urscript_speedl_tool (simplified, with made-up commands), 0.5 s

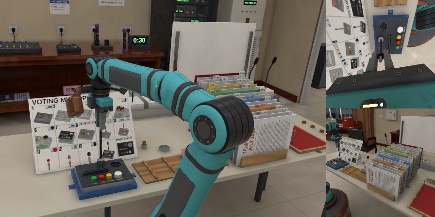R -202 518 1108, -1 100 1, 59 1 -81, 18. Base. Camera 737, 2 37 93, 100 -7 0

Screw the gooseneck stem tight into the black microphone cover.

speedl(in_tool([-0.001, -0.003, 0.000, -0.01, 0.02, 2.02]), a=5)
rq_move(255)
set_base([0.000, 0.000, 0.000])
